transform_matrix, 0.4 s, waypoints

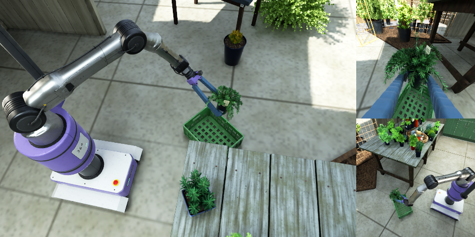R 879 487 507, 70 -24 -67, -31 -95 2, 80. Camera 861 -366 1888, -16 46 -87, 98 20 -8
matrix: 0.643 -0.313 0.699 0.879 -0.200 -0.950 -0.241 0.487 0.739 0.015 -0.673 0.507; gripper: 0.080

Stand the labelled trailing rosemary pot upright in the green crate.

matrix: 0.677 -0.160 0.718 0.879 -0.108 -0.987 -0.119 0.521 0.728 0.003 -0.686 0.413; gripper: 0.071
